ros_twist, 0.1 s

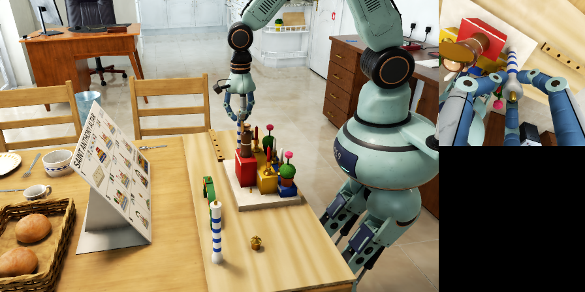R 397 -78 218, 0 1 -100, -2 -100 -1, 15, tips 0 -14 146, 14 8 146, -14 8 146. Base. Camera 636 922 663, -15 -87 -47, -98 18 -2

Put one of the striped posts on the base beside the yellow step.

twist: {linear: {x: 0.002, y: 0.008, z: -0.016}, angular: {x: 0.00, y: 0.00, z: 0.00}}
gripper: {position: 0.000}
thumb: {thumb_x: 0.000, thumb_y: 0.000, thumb_z: 0.000}
index: {index_x: 0.000, index_y: 0.000, index_z: 0.000}
middle: {middle_x: 0.000, middle_y: 0.000, middle_z: 0.000}
cmd_vel: {linear: {x: 0.000, y: 0.000}, angular: {z: 0.00}}
